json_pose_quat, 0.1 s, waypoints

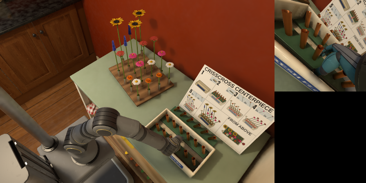R 437 -284 22, -3 1 -100, 100 1 -3, 60, tips 13 4 105, 18 74 105, 3 78 105. Base. Camera 55 -422 1017, 38 44 -81, 75 -67 -1
{"arm": {"position": [0.437, -0.284, 0.022], "rotation": [0.015, -0.703, -0.711, 0.009], "gripper": 0.060, "thumb": [0.013, 0.004, 0.105], "index": [0.018, 0.074, 0.105], "middle": [0.003, 0.078, 0.105]}, "base": [0.000, 0.000, 0.000]}

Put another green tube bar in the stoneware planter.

{"arm": {"position": [0.439, -0.284, 0.027], "rotation": [0.068, -0.700, -0.708, 0.064], "index": [0.018, 0.073, 0.105], "middle": [0.003, 0.079, 0.105]}, "base": [0.000, 0.000, -0.001]}
